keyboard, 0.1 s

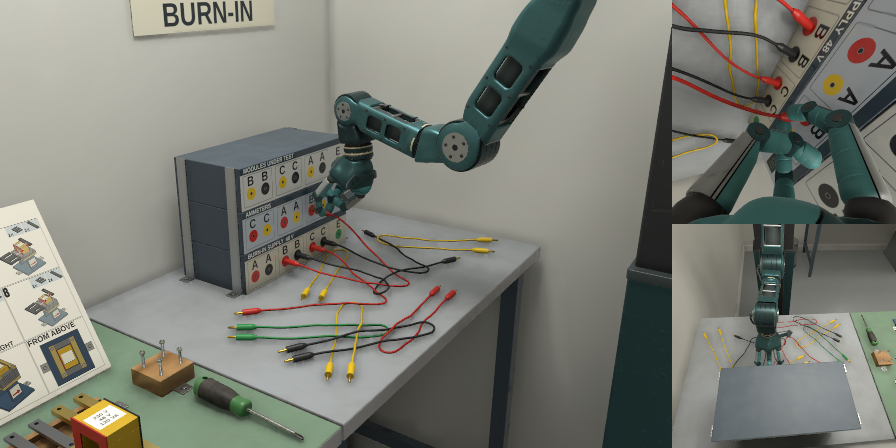R -20 467 1389, -45 83 32, -68 -55 48, 19, tips 0 30 106, 11 6 150, -10 6 149. Base. Camera 1441, 0 34 94, 100 1 0

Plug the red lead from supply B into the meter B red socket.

> a1 w2 x1
